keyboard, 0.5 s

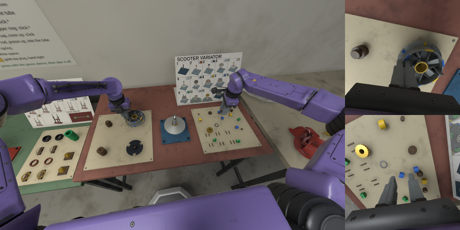R 293 526 434, 0 100 0, 5 0 100, 28. L -263 540 403, 0 100 0, 99 0 14, 5. Base. Head -9 53. Camera 604, 0 80 61, 100 0 0

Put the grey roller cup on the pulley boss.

L> d56 r63 s18 q7 l1 x5
